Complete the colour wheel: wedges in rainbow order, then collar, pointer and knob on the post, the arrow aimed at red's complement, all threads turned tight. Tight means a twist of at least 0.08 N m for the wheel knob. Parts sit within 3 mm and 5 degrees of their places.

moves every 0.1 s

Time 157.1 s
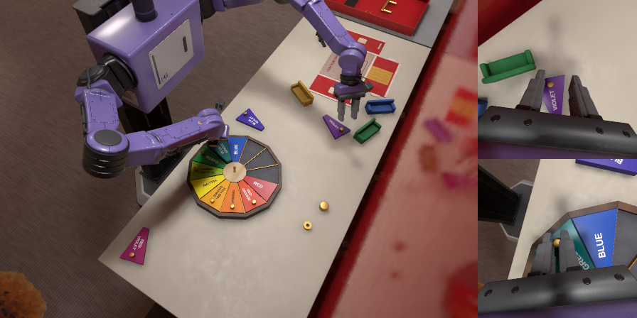C557 R482743429504590543600500492012e427655353 L599732443509589455402500480039e539657526

R500505501
R500507501
R500507500500500500500
R500506499
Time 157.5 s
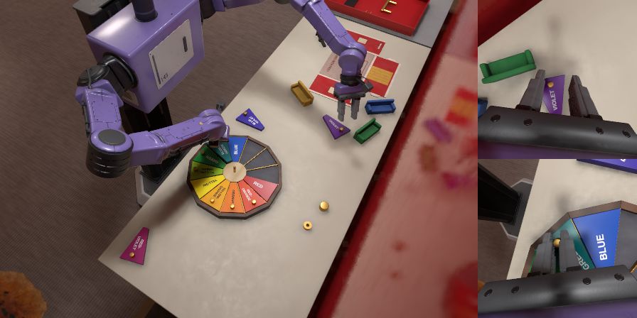C557 R482745429503591542600501493012e429655353 L599732443509589455402500480039e539657526

R500506499
R500506499
R500506500
R500505500
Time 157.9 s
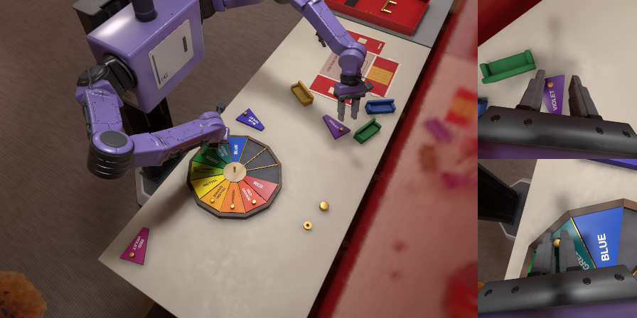C557 R482747429503590543600500493012e430656353 L599732443509589455402500480039e539657526

hold
hold
hold
hold
R500500500500500500517
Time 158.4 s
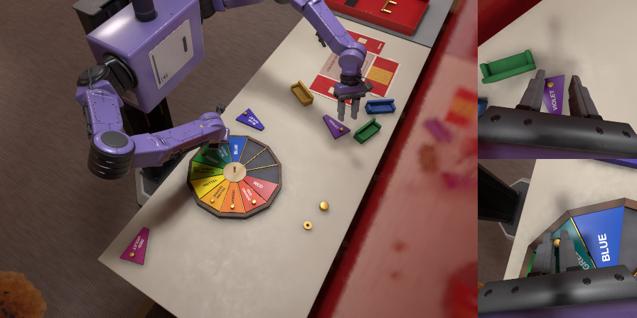C557 R482748429503590542600500493012e430656353 L599732443509589455402500480039e539657526

hold
hold
hold
R501494502
R502483504
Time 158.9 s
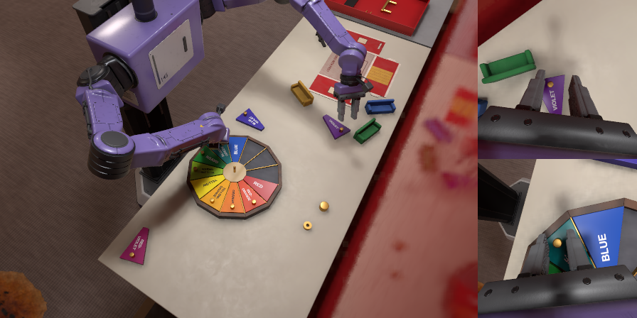C557 R483747429503590543600500493029e430656353 L599732443509589455402500480039e539657526

R509471513500503500500
R517462525500509500500
R527463539499515500500
R535471550499519500500
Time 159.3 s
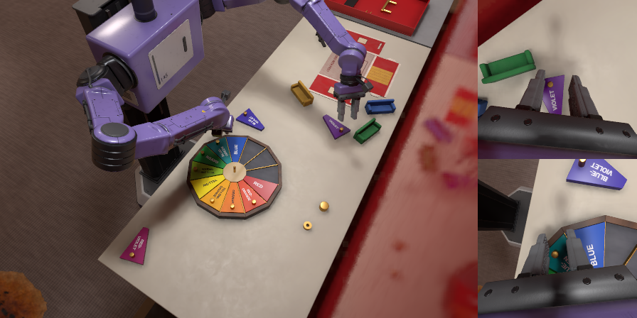C557 R488737436507591541599500483029e433652356 L599731443509589455402500480039e539657526

R540483557499521500500
R542493561500521500500e559486546
R542501561500521500509
R541509559500521499500
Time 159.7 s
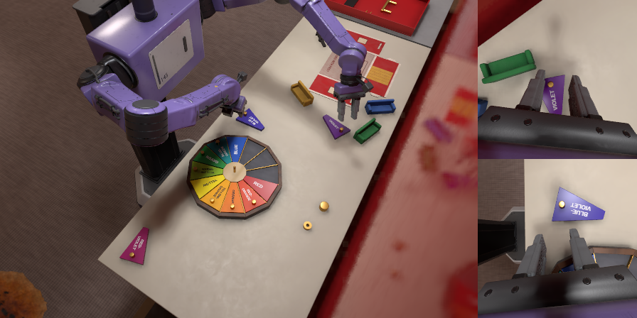C557 R499734452514591538594501465038e450647368 L599732443509589455402500480039e539657526

R535516551500519499500
R527523538500516499500
R517522524501511499500
R509516511501507499500
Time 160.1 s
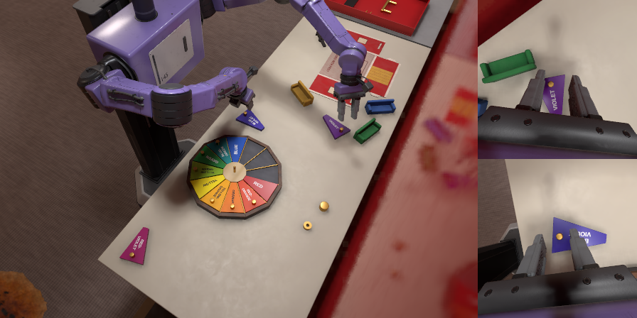C557 R508740467521591535585500448038e462648383 L599732443509589455402500480039e539657526

hold
hold
hold
hold
R500507500
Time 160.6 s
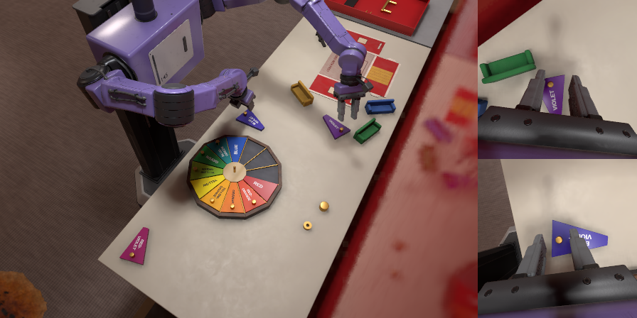C557 R509742467522591535584500446038e463649384 L599732443509589455402500480039e539657526

R500515500
R500524500
R500528500499501501500
R500526499
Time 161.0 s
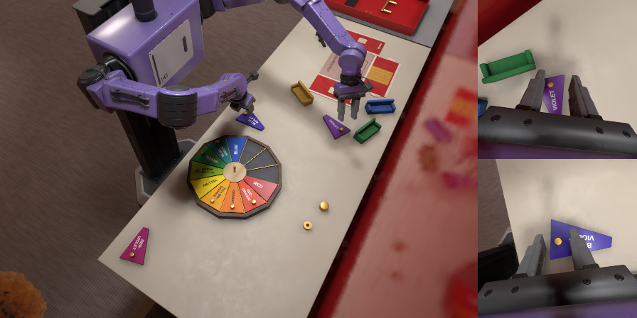C557 R509747467522591535584500446038e465652385 L599732443509589455402500480039e539657526

R499521500
R500513499
hold
hold
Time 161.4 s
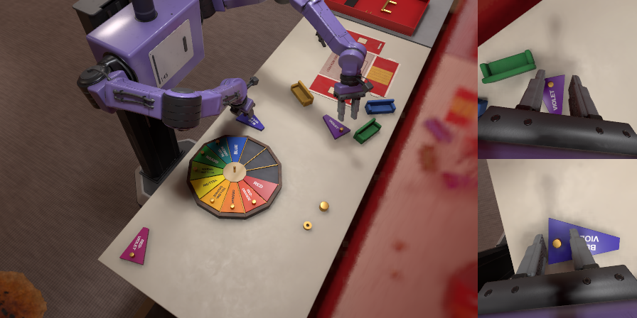C557 R509753467522592534584500445038e467655386 L599732443509589455402500480039e539657526

hold
R500500500500500499462
hold
hold
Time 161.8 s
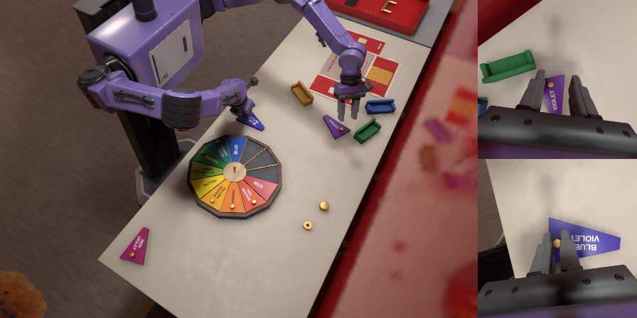C557 R509753467522591534584500445013e467655386 L599732443509589455402500480039e539657526

hold
hold
hold
R500488497
R501475494
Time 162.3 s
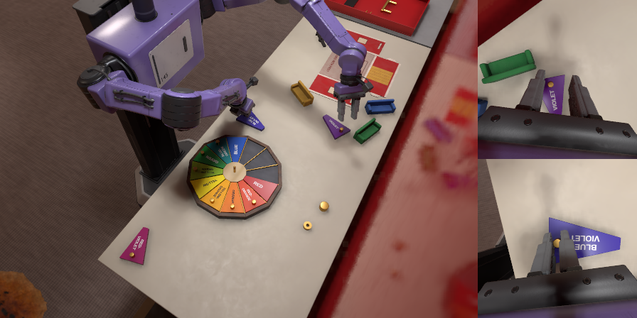C557 R509752467523591534584499445013e466655386 L599732443509589455402500480039e539657526

R502464489500505500500
R503461486500511501500e484473490
R504464485500518501500
R505469484500523500500
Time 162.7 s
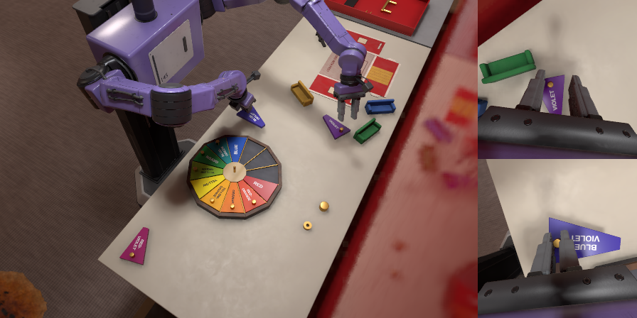C557 R510742463525591532579500438013e462647383 L599732443509589455402500480039e539657526

R505475483500525500500
R505479480500526500500
R505482478500527500500
R505484476500527500500
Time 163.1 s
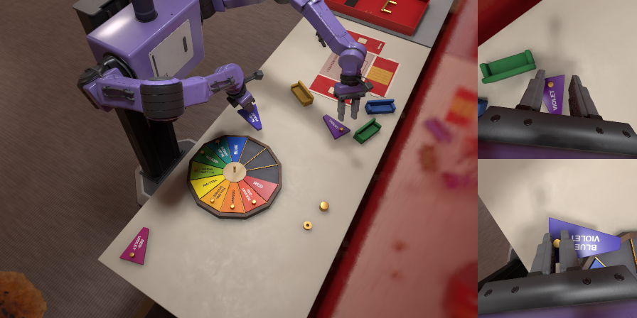C557 R512734457534591523556500417013e458641382 L599732443509589455402500480039e539657526

R505487474500527500500
R506490473500527500500
R506494471500527500500
R506497471499527500500
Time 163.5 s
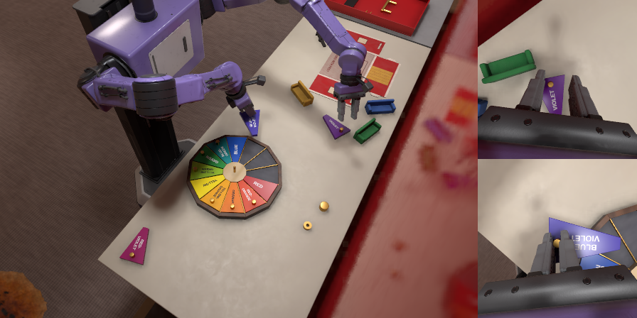C557 R513731450538591514534500406013e455638380 L599732443509589455402500480039e539657526

R505499471499527500500
R505501471499527500500
R505503471500527500500
R505505471500527500500
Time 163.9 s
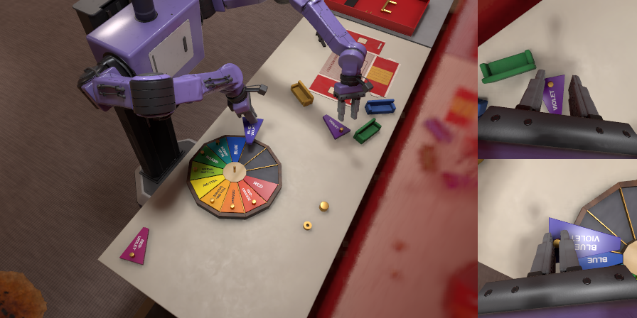C557 R515731441540591502505500400013e454636380 L599732443509589455402500480039e539657526

R504508471500527500500
R504511473500526500500e504500504
R503516474499525500500e507503505
R503520476499523500500
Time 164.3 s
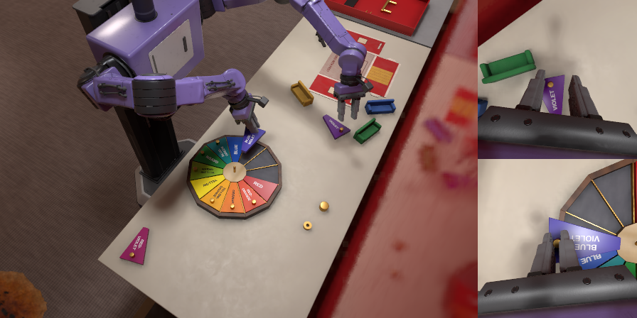C557 R517735431539591490474500403013e455637380 L599732443509589455402500480039e539657526

R502526480499516500500
R502529484500509500500
R501523490
hold
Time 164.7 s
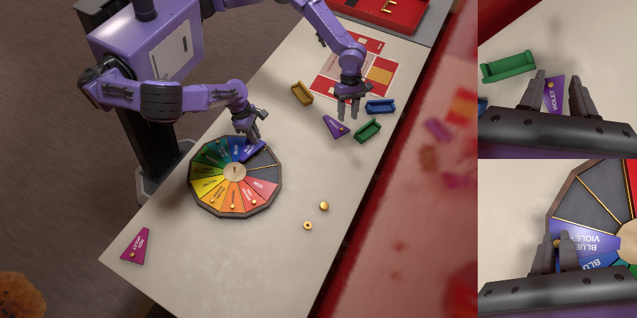C557 R518743426538592485464500407013e458641380 L599732443509589455402500480039e539657526

hold
hold
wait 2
R500501500
R500502501499500500500
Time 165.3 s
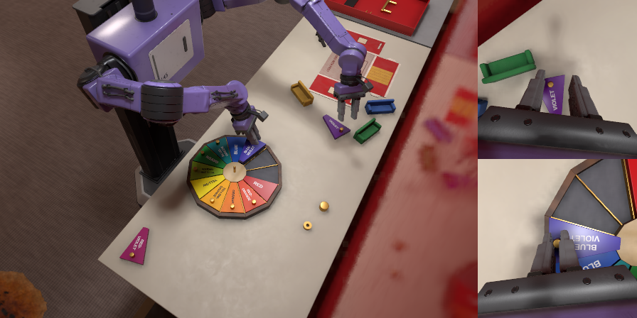C557 R518743426538591485464500407013e458642380 L599732443509589455402500480039e539657526

R500504501
R500506501
R500506500
R500506499
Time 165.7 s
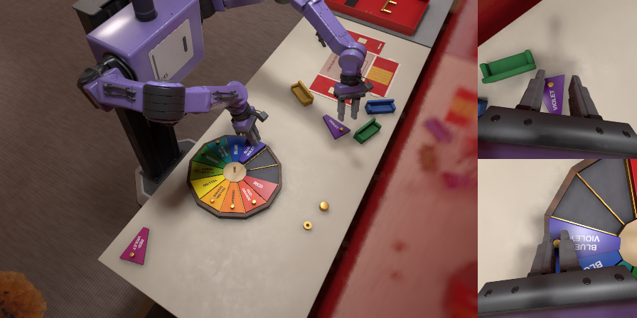C557 R518745426538591485464499407013e459643381 L599732443509589455402500480039e539657526

R500505498
R499506499
R499506499
R499506500
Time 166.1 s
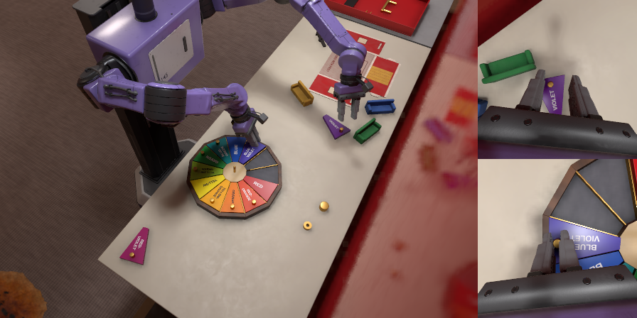C557 R517747426538591485464499407013e459644381 L599732443509589455402500480039e539657526

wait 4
R500500500500500500516
hold
hold
hold
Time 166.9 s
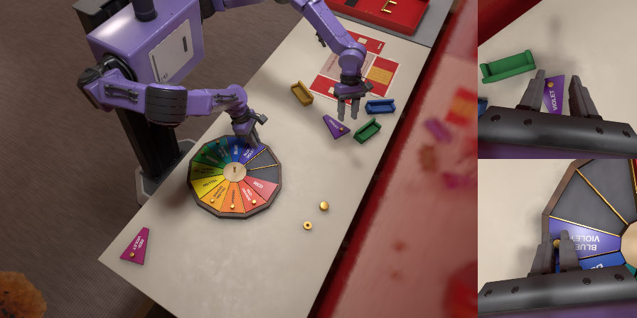C557 R517748426538591485464499407013e460644381 L599732443509589455402500480039e539657526

hold
hold
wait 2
R499493499 L500505502
R498482496500501500500 L501514505
